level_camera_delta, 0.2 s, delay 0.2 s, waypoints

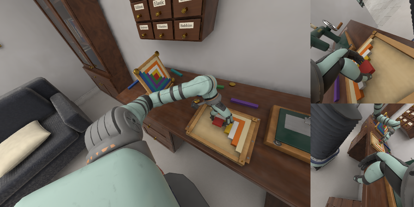R 392 445 -207, 0 100 0, -51 0 86, 26, tips 13 20 104, 20 59 105, 6 59 105. L 205 473 262, 0 100 0, -78 0 63, 35, tips 13 -15 104, 20 -63 105, 5 -62 105. Base. Head 60 41. Camera 522, -15 73 67, 98 21 0

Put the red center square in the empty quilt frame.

R500500500500500500499t499500500i500499500m500499500 L499500500500499500486t501485497i499508498m500509498 B500501500 E499500
